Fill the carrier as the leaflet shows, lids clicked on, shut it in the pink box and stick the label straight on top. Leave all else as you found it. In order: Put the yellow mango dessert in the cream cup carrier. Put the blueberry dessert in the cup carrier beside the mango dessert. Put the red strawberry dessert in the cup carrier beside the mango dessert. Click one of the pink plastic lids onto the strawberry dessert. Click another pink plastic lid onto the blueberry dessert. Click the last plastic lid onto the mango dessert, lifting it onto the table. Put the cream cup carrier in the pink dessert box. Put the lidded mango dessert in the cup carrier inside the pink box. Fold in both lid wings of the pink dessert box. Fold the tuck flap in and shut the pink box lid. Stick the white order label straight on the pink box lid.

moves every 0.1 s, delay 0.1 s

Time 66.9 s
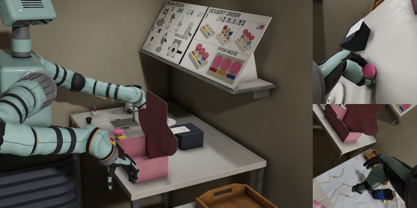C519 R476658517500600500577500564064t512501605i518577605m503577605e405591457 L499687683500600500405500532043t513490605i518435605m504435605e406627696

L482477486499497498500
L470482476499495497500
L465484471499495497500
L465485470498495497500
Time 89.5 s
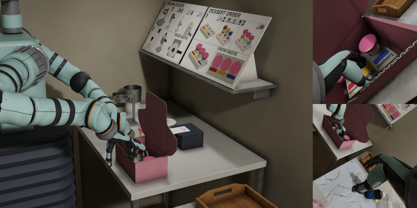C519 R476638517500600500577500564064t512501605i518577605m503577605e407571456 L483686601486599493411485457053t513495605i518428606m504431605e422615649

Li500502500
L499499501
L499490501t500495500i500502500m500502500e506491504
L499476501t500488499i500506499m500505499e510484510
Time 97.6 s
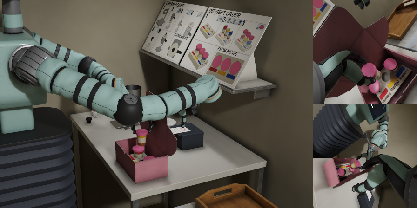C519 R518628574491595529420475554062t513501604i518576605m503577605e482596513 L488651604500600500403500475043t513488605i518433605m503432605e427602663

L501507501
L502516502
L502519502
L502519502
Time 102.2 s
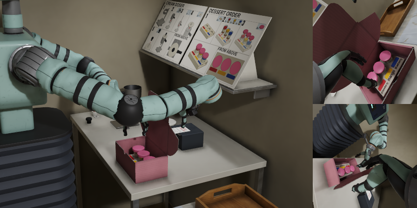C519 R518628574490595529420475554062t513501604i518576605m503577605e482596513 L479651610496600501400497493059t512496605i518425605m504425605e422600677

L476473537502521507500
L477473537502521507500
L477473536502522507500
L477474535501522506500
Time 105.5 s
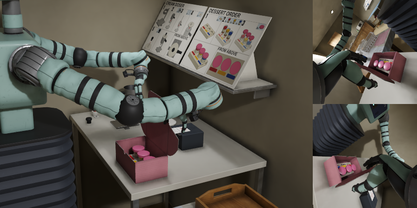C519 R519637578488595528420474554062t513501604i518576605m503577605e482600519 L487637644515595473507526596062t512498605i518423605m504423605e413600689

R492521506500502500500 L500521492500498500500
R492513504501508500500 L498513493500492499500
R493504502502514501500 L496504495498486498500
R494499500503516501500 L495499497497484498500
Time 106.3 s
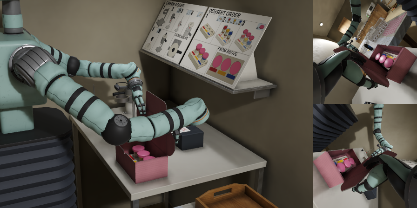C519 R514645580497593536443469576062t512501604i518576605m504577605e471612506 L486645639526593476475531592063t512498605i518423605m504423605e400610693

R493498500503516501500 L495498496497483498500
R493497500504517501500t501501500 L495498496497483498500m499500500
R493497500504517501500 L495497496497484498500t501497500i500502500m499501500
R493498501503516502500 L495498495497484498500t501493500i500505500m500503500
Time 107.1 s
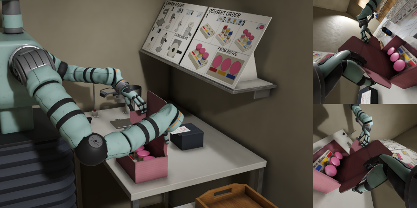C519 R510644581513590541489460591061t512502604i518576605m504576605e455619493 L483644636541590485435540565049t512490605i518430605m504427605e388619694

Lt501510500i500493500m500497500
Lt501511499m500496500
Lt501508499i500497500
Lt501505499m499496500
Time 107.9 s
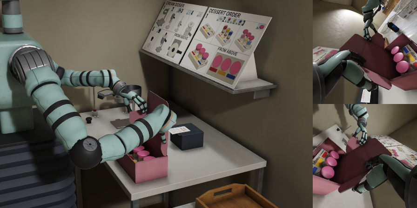C519 R509644581515590541493459591059t513503604i518575605m503576605e454620492 L483643635542590486432541561064t512501604i518425605m503424605e387620693

R492499502498498500500t500506500i500495500m500495500 L496500494501502501500t500493500i500506500m500505500
R492499502498498500500t500505500i500495500m500495500 L496500494501502501500t501495500i500505500m500505500
R492499502499498500500t500505500i500495500m500495500 L496499494501502501500t501495500i500505500m500505500
R492499502499498499500t501505500i500495500m500495500 L496499493501502501500t501494500i500505500m500505500
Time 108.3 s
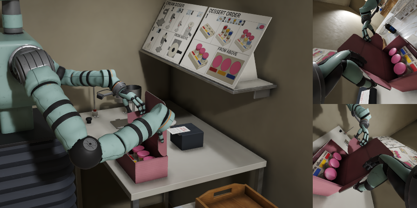C519 R506644582514591539490462592049t512508604i518569605m503569605e454619492 L482644632540590487434539564052t512495604i518431605m504431605e388620692

R492499502499498499500t501500500i500495500m500495500 L496499494501503501500i500505500m500505500
R493499503499498500500i500495500m500495500 L497499494501503501500t501499500i500505500m500505500
R493499503498498500500i500495500m500495500 L498499495501502501500i500505500m500505500
R494499503498497500500i500495500m500495500 L498500495501502501500i500505500m500505500
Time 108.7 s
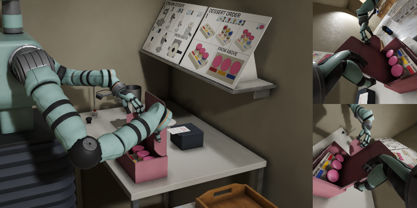C519 R503644583513591538487463592042t512508604i518563605m503563605e455619491 L481644630538591487436537567043t512492604i518437605m504437605e390619692

R494500503i500495500m500495500 L498500494501502501500i500505500m500505500
R494500503499498500500i500495500m500495500 L498499494501502501500i500505500m500505500
R495499504498497499500i500495500m500495500 L498499495501502501500i500505500m500505500
R496499504i500495500m500495500 L499499495501502501500i500505500m500505500
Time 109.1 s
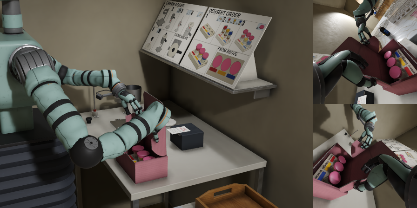C519 R501645584512592537483466592037t512507604i518557605m503557605e456618492 L480645627536592487437535570038t512494604i518443605m504443605e392619692

R496499504499498500500i500495500m500495500 L500499496501502501500i500505500m500505500
R496499504498498500500i500494500m500495500 L500500496501503501500i500505500m500505500
R496500504498498500500i500494500m500495500 L500500496501503500500i500505500m500505500
R496500504499497500500i500494500m500495500 L501499496501502500500i500505500m500505500
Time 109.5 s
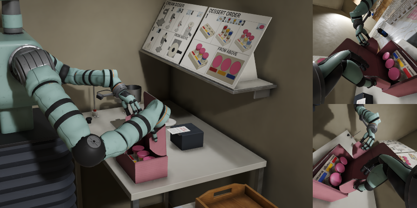C519 R500645585512593534480468593031t512507604i518550606m503551605e457618493 L481645625535593487440532573032t513494604i518449605m504449605e394617691

R497499505499497499500i500494500m500495500 L501499496501502501500i500505500m500505500
R498499504499498499500i500494500m500495500 L501499497501502501500i500506500m500505500
R499499501499499500500m500495500 L500500500i500506500m500505500
R499499499t500508500i500496498m500499499 L498500501t500492500i500503499m500501499
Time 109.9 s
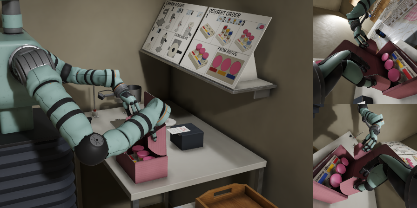C519 R499646587511594533477470592025t513507604i518544606m503546605e458618494 L482645624533594488441531575027t513494604i518455606m504455605e396616691

R499500498t501516499i499493497m501498498 L497500502t501484499i499506497m500502498
R499500498t501522497i499490495m501497497 L497499503t501477497i499509495m500503497
R499499497t501520496i499491495m500496498 L496499503t501479496i499508495m500504498
R499500497t501518495i499492496m500493498 L496500502t501482496i499508497m500507498
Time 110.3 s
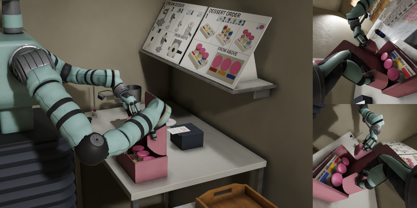C519 R500646586511594533477470593004t513522603i517535602m504542603e458618494 L481646625533594488441530575005t513478603i517463602m504458603e395616692

R494502496501500497500t501510498m500495500 L493502499502500497500t501491498i500506499m500506500
R489505495503500494500i498493497m500495500 L489505496503500494500t501495499
R487507495503500493500t502511497i499491496m500495499 L487508495503500494500t501492498i501508496m501506499
R488509496503500494500t502513496m501494498 L488509495503500494500t502489497i500509496
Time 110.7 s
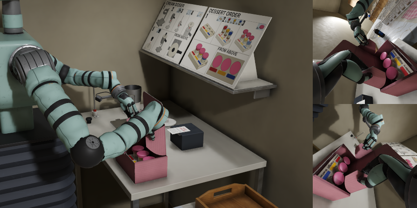C519 R497648584516592535475469592000t512525603i517535602m503538604e452620491 L478648624538592491443531576000t512476603i516465603m503462604e391620691

R489511496504500493500t503515496i499491495m501494498 L488511495503500493500t502488497i500507497
R488513495504500492500t503516495i499491495 L488514495504500492500t503485496i499508496m500505497
R489514495504500492500t503517495m499494497 L489515495504500492500t503484495
R489515496504500492500 L490516495504500491500t504481494m500506497
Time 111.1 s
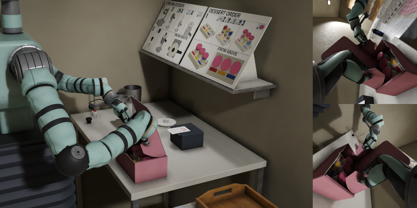C519 R492654581526587541471467590000t512525603i517534602m505537604e442626488 L473653622548588496447533578000t511476603i517467602m503463604e383628687

R490516497503500492500 L491516496504500491500
R492516497503500492500 L492516497503500492500
R494515498503500493500 L494516498503500493500
R495513499503500494500t505516495m499493496 L495513499503500494500
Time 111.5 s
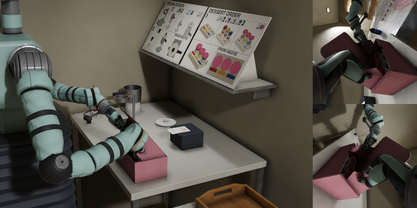C519 R489661580537581545467466588000t511525603i517534602m505537604e431631489 L470660620559581501451535580000t512475603i517466602m506463605e375634682

R497507499 L497507499t505483495i498509495m499507496
L499502500500500499500
R500500500500500500500
hold
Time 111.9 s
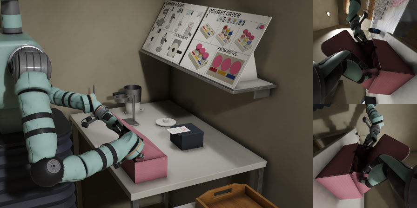C519 R488664580540578547465465587000t511525603i517534603m504537604e428632490 L469663620563578502453535581000t511475604i517466602m503463605e373635680

hold
R500499499t505512497i499493496m501494497 L499499502t505487496i499507496m502505497
R501499498t502504499i500498499m500498499 L498499504t502496499i499502499m501502499
R501499498t500499500i500501500m501500500 Lt500501500i500499500m500499500
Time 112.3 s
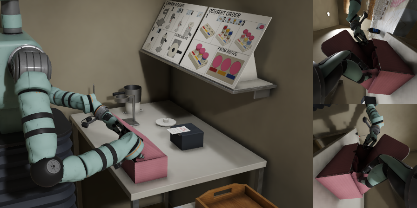C519 R488664579541578547465465587000t511525603i517534602m502537605e428632489 L469663620562578502453535581000t511475604i517466603m504462605e372635681

Rt500499500i500501501m501501500 Lt500502500i501500500
Rt500498500i500501500m501501499 Lt500503500i501500500m499499499
Rt500497500i500501501m500502499 Lt500503500i500499500m499499499
Rt501494500i500506501m500507500 Lt500505500i500493501m499493499
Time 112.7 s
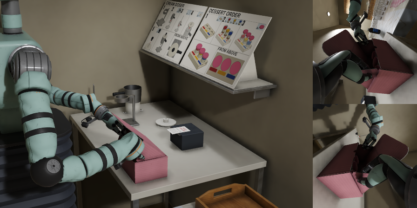C519 R489664579540578547466465587002t511524603i517537603m504540605e428632489 L469663620562578502453535581003t511477603i518463603m503459605e372635681

R498498500t501495501i501516501m500516501 L498498500t501505501i501482502m498484501
R491496496t501499501i500516501m500514500 L491496497t501502501i500483502m500485500
R484493492t501502501i500511501m500507500 L484494494t501498501i500489501m501492500
R481492491t501504501 L480492493t501496500m502499499
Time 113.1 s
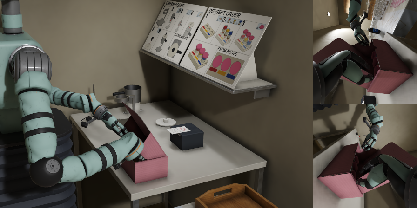C519 R487663577540578547466465587021t512519604i518551605m504554605e426631487 L466663619562578502453535581022t512481604i518448605m501445605e369636680

R481492491t501505500 L479492492t501495500m502502500
R482493491 L481493492
R485493489 L482491494500500501500
R498490479e491490487 L486477501501500507500
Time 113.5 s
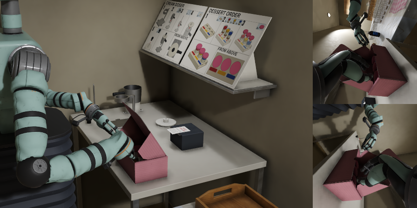C519 R479660573541578547466465587017t513524604i518553605m504554605e419627481 L458660616562578503452535581017t513476604i518446605m504446605e362637679

R513487470500500501500 L489462507502501514500t500499500
R526487473496500505500 L491457508503502518500
R535488482492499509500 L493456508503502519500
R538491499488499514500 L498458505502501519500
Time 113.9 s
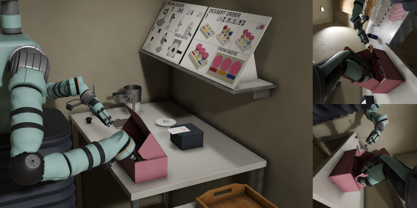C519 R486655562536582544467467589016t513525604i518553605m504554605e428619476 L452645618545589504448522582016t513475604i518446605m504447605e376629688

R537495516485499517500 L503461501502501518500
R536496523483499518500 L509462497503501518500
R535496524483499519500 L514464493503502519500
R535496524483499518500 L518466488502502519500
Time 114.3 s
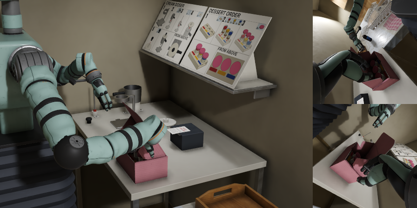C519 R502655567511597523472480594016t513525604i518553605m504554605e459610487 L454628618519598508445504584016t513475604i518446605m504447605e401612691

R534496525483499517500 L521468484502501518500
R532496528483499517500 L525473481502501517500e545460476
R527498532485499516500 L528480478502501517500e540467468
R515501541488499512500 L532488473502501517500e537471459
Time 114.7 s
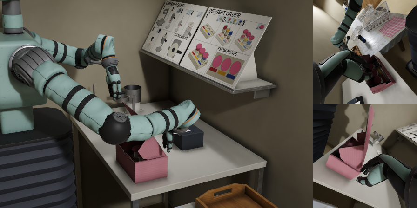C519 R516655578483598498474497596016t513525604i518553605m504554605e479603515 L464616610491599511449486585016t513475604i518446605m504447605e422593682

R503505548491500508500 L533495472502501516500e532477454
R491508550495500504500 L520498482501501509500
R481510549
R477511548
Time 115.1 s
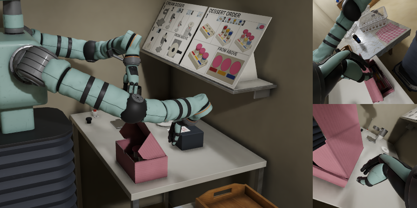C519 R516658598471595486473505596016t513525604i518553605m504554605e482603538 L475615601471595514454474585016t513475604i518446605m504447605e431586669

R478513543
R483521527500500499500
R489526510
R494517501
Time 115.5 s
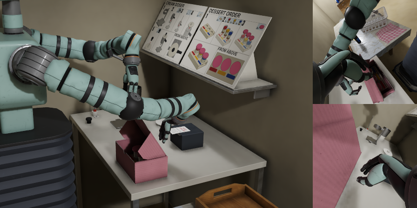C519 R508667613472595486472506596016t513525604i518553605m504554605e479607549 L474614602473595513454475585016t513475604i518446605m504447605e431586669

hold
hold
hold
hold
